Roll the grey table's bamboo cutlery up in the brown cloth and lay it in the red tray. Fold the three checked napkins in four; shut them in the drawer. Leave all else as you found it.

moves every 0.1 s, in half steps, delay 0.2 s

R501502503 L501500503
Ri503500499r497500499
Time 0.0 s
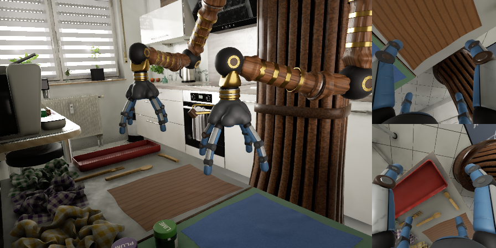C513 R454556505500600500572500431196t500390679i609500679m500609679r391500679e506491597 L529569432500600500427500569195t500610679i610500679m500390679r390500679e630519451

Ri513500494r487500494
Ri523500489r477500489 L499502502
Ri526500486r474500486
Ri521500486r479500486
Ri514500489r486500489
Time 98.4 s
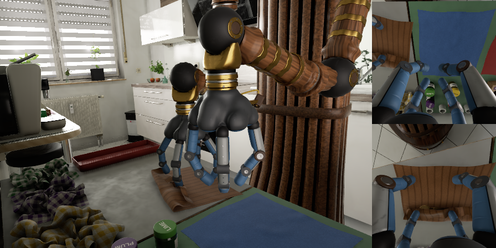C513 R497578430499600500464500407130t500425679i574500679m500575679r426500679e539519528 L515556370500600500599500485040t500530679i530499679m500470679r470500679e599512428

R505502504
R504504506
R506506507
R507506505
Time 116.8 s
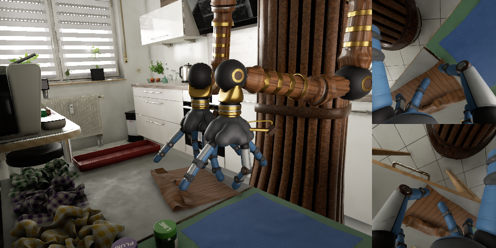C513 R506578452497600498521499402038t500471679i646500657m500528679r354500658e539516555 L524578413497600498557500418038t500529679i646500657m500471678r354500657e624519448

R499504502501508496500 L499502502501494496500
L501502503501496496500
L499502502501498498500
hold
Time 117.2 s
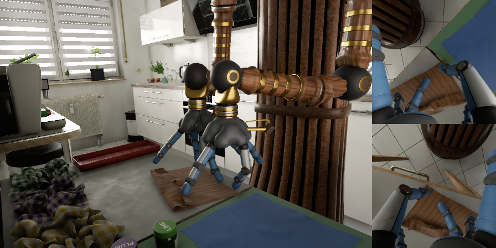C513 R506578452500600500515500401038t500471679i646500657m500528679r354500658e539517553 L524578413500600499561500421037t500529679i646500657m500471678r354500657e623519447

hold
R499506502 L501504503
R499510502 L501510503499500502500
R499510502 L501512503
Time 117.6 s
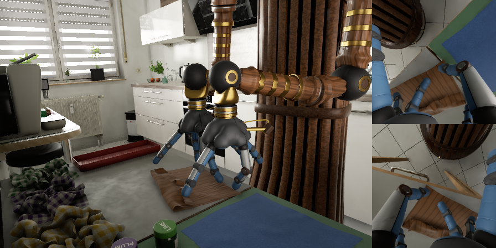C513 R506579452500600500515500401038t500471679i646500657m500528679r354500658e539517553 L523578413500600500562500422037t500529679i646500657m500471678r354500657e622518447

R501510503500502500500 L501510503
L501506503500498500500
hold
R499502502 L499502504500500500500
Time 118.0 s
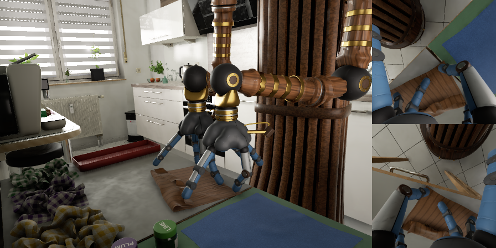C513 R506581452500600500514500401038t500471679i646500657m500528679r354500658e539517553 L524581413500600500562500422037t500529679i646500657m500471678r354500657e623519447

hold
hold
R501504503 L501502503
R501506503 L501506503
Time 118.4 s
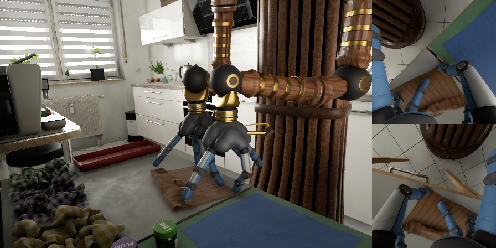C513 R506581452500600500514500401038t500471679i646500657m500528679r354500658e539517553 L523581413500600500563500422037t500529679i646500657m500471678r354500657e623519447

R499506504 L501508503
R499508504 L499508502
hold
R501506503m500501500 L501508503m500500501
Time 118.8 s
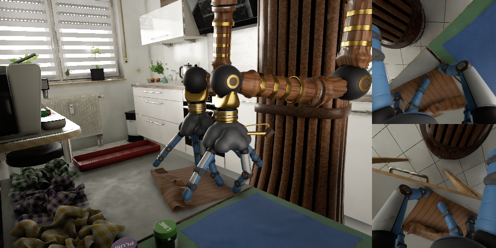C513 R506581452500600500514500401037t500472679i646500657m500528679r354500658e539517553 L524581413500600500563500422037t500528678i646500657m500471678r354500657e623518447

Lt500501501
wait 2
Rt500499501 L501508503t500502501
Lm499499501
Rm501501501
Rt500501501m500499501 Lt500501501
Rt500504499i498500502m500494498r502500501 L501506503t500497499i498500502m500505498r502500502
Rt500509496i494500505m500487494r507500506 Lt500493497i493500506m500510496r506500505
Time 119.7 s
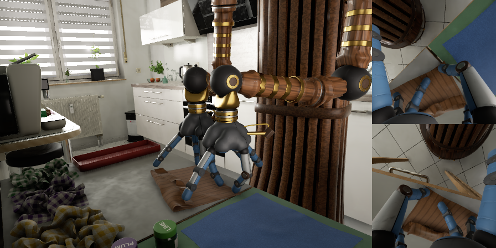C513 R506581452500600500514500401037t500472679i646500657m500528679r354500658e539517553 L523581413500600500563500422036t500528679i646500657m500472679r354500657e623518447

R499506502t500509495i492500506m500486493r508500506 Lt500492496i493500506m500512494r508500506
Rt500504498i492500506m500493497r508500506 Li492500506m500508496r508500506
R501502503t500492504i505500496m500509505r494500495 L500504504t500506503i505500496m500493504r495500496
R501504503t500492504 L500504504t500505504m500492505
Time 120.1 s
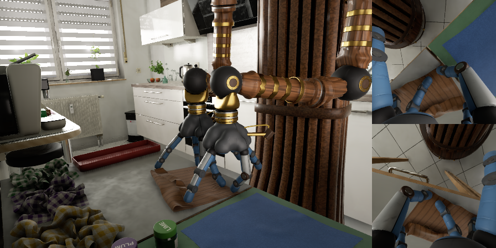C513 R506582452500600500514500401015t500481675i639500663m500516673r361500663e539517553 L524582413500600500563500422019t500521675i640500662m500482674r361500663e623519447

R501506503t500497502i505500496m500503502r494500496 L500506504t500504502i505500496m500496502r494500496
Rt500496503i503500498m500505503r498500498 Lt500497499i498500502m500506498r504500504
Rt500498501i501500499m500502501 Lt500495498i492500507m500509496r508500506
Rt500501500i495500504m500497499r505500504 Lt500496499i492500507m500507497r508500506
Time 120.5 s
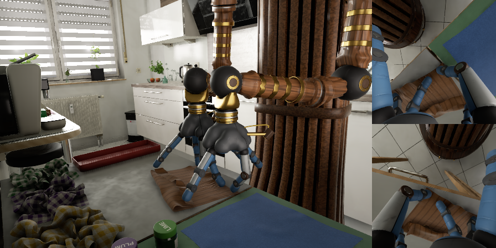C513 R506582452500600500514500401024t500478677i644500659m500521676r355500658e539517553 L523582413500600500563500422023t500522676i645500659m500479676r355500658e623518447

Ri492500506m500496499r508500506 L499506504t500499500i491500507m500502499r508500506
Ri492500506m500497499r508500506 Lt500509505i506500495m500489506r491500493
R499506502i492500506m500499500r508500506 L499506504t500511506i507500494
R499500502i493500505m500501501r507500505 L499502502500500500500t500512506i508500493m500490504
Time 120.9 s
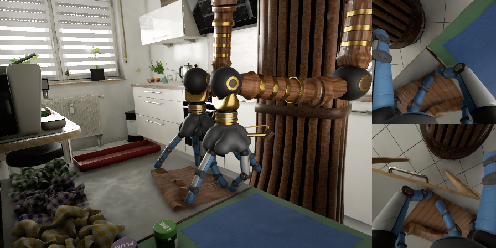C513 R506582452500600501514501401021t500479676i640500662m500519676r361500663e539517553 L523582413500600500563500422012t500517674i636500666m500486674r364500666e623518447

Ri493500505r506500504 L502504501t500512506i505500496m500490504
R501502503500500500500i493500504r506500504 Lt500512505m500491503
R501502503i495500503m500499500r505500504 Lt500512505m500491504
Ri497500502 Lt500513505
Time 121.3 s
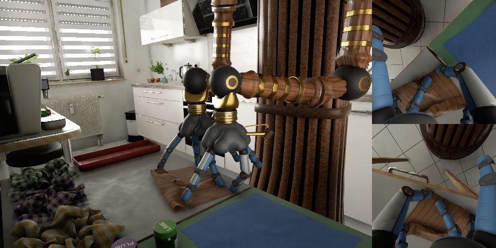C513 R506582452500600501514501401021t500479677i630500669m500519676r369500669e539517553 L523582413500600500562500422024t500522677i646500658m500478677r354500658e622519447

Rt500500501i500500501m500501501r501500501 Lm500491504
Rt500499501i502500499m500502501r498500499 Lt500512505i502500498
Ri505500497m500503501r495500497 Lt500512505m500491504
R499502502i505500496m500502501r495500496 L502508501t500515505m500488504
R499498502t500497501i507500495m500504501r493500495 L502504501
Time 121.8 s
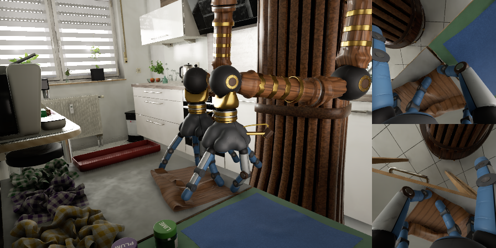C513 R506582452500600501514501401021t500479677i629500670m500519677r371500670e539517553 L523581413500600500562500422028t500524678i644500659m500476678r354500658e622518447

R499494502t500495501i511500492m500506502r489500492 L502500501t500515505i503500497m500487504
R499494502t500495501i511500492m500507502r488500490 L502498501
R501494503i509500493 L502498501t500508502
Rr496500496 Lt500503501m500498501
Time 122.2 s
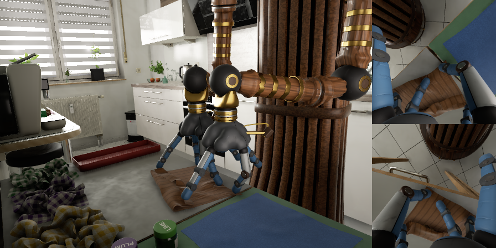C513 R506581452500600501514501401027t500476678i637500665m500523678r362500665e539517552 L523581413500600500562500422043t500532681i644500660m500469680r354500658e622519447

Rt500499500r497500497 Lt500499499m500502499
Rr497500497 Lt500493497i502500498m500506497
Lt500487495i501500499m500513495r502500501
Rr497500497 Lt500486494i497500502m500516493r505500505
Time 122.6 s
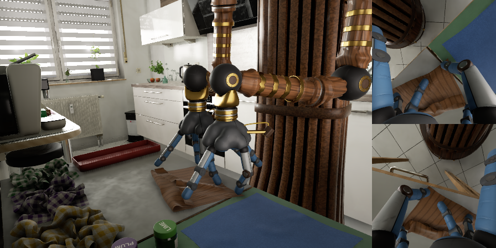C513 R506580452500600501514501401035t500472679i646500658m500527679r359500662e539517553 L523580413500600500563500422052t500537682i644500660m500465681r354500658e623519447

R499500502m500499499r494500494 L501498503t500496500i503500497m500503500r499500499
R499496502t500501500m500499500r493500494 L501494503t500499500m500501500r498500499
R499490504 L499490504t500496499i504500497m500505498r503500503
R499486504r497500497 L497482503t500501501i505500496m500497502r499500499
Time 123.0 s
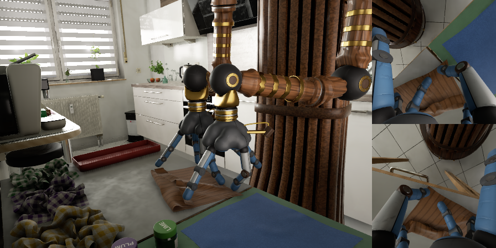C513 R506580452500600501514501401035t500472679i646500658m500527679r361500664e539517552 L524580413500600500563500422026t500524677i639500664m500478676r357500660e623519447

R496484500r497500497 L496480500i505500496m500496502
R493488497r497500497 L492484499
R489492496r497500497 L486492499
R481498495r495500496 L478498496r497500497
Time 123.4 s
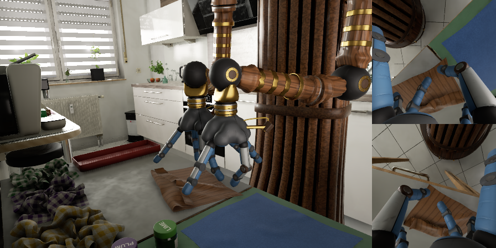C513 R506576452500600500514500401034t500473679i646500658m500526679r359500662e539517552 L523576413500600500563500422030t500525679i644500659m500476678r357500660e622518447

R475502492 L473500492
R474502490 L471500491r497500497
R474502490 L472502493
R479506494 L480506496r496500496
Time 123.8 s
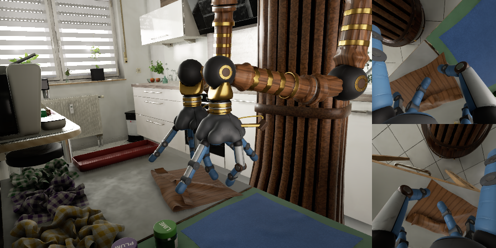C513 R502575450500600501514501401034t500473679i646500658m500526679r357500660e539517548 L519575411500600500563500422033t500526679i646500658m500474679r357500660e617518444

R486510497 L486510497
R492516499 L492516499
R493522502 L496520500
R497522503 L497518501
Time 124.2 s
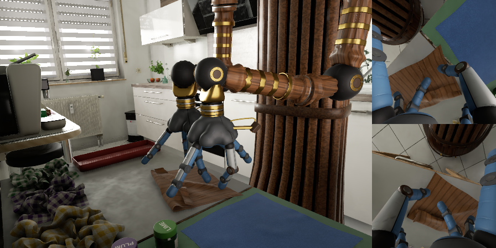C513 R497576448500600501514501401034t500473679i646500658m500526679r356500659e539518544 L514576410500600500563500422033t500526679i646500658m500474679r357500660e613517442

R499514502 L497514501
R499508502 L499508502
hold
hold
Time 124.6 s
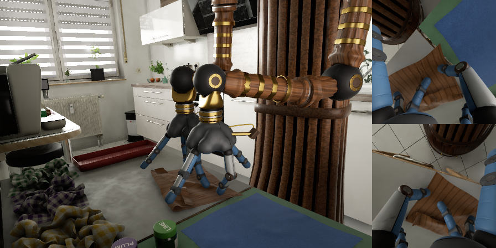C513 R496580447500600501514501401034t500473679i646500658m500526679r356500659e539518544 L513580409500600500563500422033t500526679i646500658m500474679r357500660e613517441

hold
hold
R501504503 L499504502
R501506503
R500506504 L499504502
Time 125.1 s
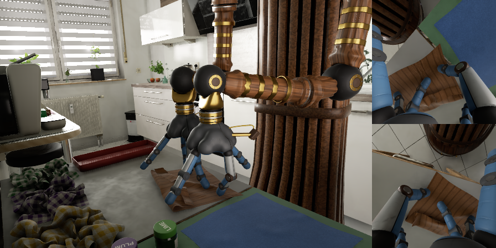C513 R496581447500600501514501401034t500473679i646500658m500526679r356500659e539518544 L513581409500600500563500422033t500526679i646500658m500474679r357500660e613517441

R500506504 L501504503
Rm500501500 L501506503
R499506504 Lt500501500
hold
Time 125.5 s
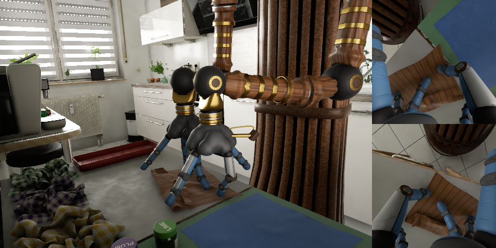C513 R496581447500600500514500401033t500473678i646500658m500526679r356500659e539518544 L513581409500600500563500422032t500526679i646500658m500474678r357500660e613517441

R499506502m501501501 L499504504
Rm501502501 Lm500499501
Rt500499501
L501504503
hold
R500506504t500499501 L500504504m501498501
R500504506 L502504507500498500500
R501504509500496500500 L505504510
R500506511t500498501m500502501 L507506514500496500500m501497501
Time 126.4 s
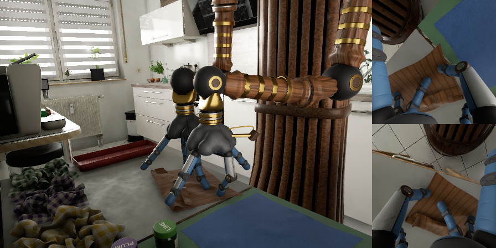C513 R496581448500600501514501401032t500474679i646500658m500526678r356500659e539518544 L513581409500600500563500422032t500527679i646500658m500474678r357500660e613517441

R501506513500496500500 L509506516500494500500
R500506515500494500500 L510504519m501497502
R500506515500494500500t500497501 L510506519501496498500
R500506515500494500500m501501501 L510506519501494498500
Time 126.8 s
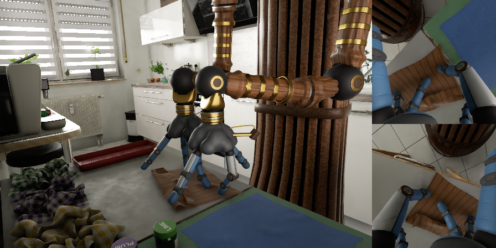C513 R496581449500600501517501402033t500474679i646500658m500527679r356500659e539518546 L514581411499600500565500424033t500527679i646500658m500474678r357500660e614517442

R500506515500494500500 L510506519500494500500t500501501
R500506515500494500500 L509506521500494500500m501496502
R500506515501494498500 L509506521501494498500
R500506515501494498500 L509506521501494498500
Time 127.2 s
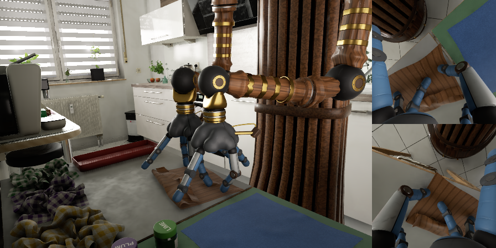C513 R496581452499600500522500402034t500473679i646500658m500527679r356500659e539517548 L516581415499600500568500427032t500527679i646500658m500474679r357500660e616518444

R500504515500494500500 L512506520500494500500t500501500m502496501
R500506515500494500500m501500501 L512506520500494500500
R500506515500494500500 L509506521501496498500
R500504515500494500500 L509506521501496498500
